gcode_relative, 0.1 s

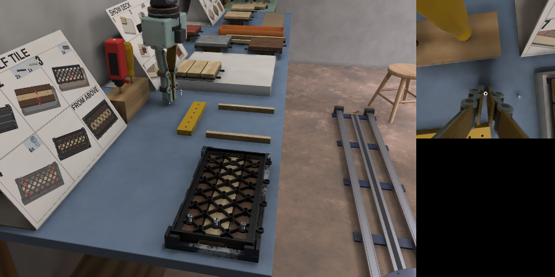R 909 -250 -1, 0 -1 -100, -25 -97 1, 7. Camera 563 777 452, 18 -85 -50, -98 -21 -1

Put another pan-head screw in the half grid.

G91 G1 X-1.4 Y1.7 Z14.1 A0.0 B0.0 C0.0 S0.0
